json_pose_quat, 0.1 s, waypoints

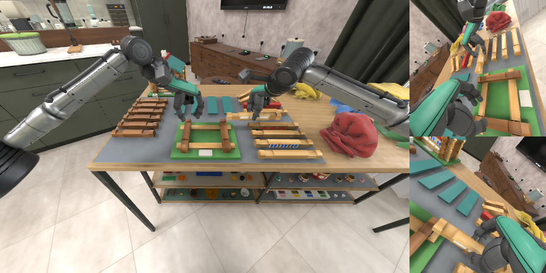R 631 -182 91, 1 1 -100, 100 0 1, 19, tips 15 29 124, 24 63 126, 6 63 125, -10 40 59, -21 40 53. L 577 49 120, -1 0 -100, -53 85 0, 32, tips 14 -23 124, 24 -71 126, 6 -70 125, -10 -40 64, -22 -40 59. Base. Head 0 29. Camera 198 0 378, 73 0 -68, 0 -100 0
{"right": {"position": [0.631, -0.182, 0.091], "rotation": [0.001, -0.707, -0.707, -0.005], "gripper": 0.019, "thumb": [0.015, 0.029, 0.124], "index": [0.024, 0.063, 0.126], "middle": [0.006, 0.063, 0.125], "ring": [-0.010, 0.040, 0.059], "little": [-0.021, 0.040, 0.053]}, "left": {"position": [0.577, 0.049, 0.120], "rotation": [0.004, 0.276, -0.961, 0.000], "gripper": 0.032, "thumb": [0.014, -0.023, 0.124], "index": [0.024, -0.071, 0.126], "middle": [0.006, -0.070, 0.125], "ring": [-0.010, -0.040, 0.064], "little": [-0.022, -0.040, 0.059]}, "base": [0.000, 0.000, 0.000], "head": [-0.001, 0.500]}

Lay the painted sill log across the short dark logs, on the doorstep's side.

{"right": {"position": [0.613, -0.152, 0.095], "rotation": [0.001, -0.706, -0.708, -0.005], "gripper": 0.004, "thumb": [0.017, 0.045, 0.119], "index": [0.023, 0.054, 0.122], "middle": [0.006, 0.056, 0.122], "ring": [-0.010, 0.041, 0.058], "little": [-0.021, 0.041, 0.052]}, "left": {"position": [0.579, 0.077, 0.121], "rotation": [0.008, 0.325, -0.946, -0.001], "gripper": 0.033, "thumb": [0.015, -0.023, 0.124], "ring": [-0.010, -0.040, 0.066]}, "head": [-0.004, 0.501]}
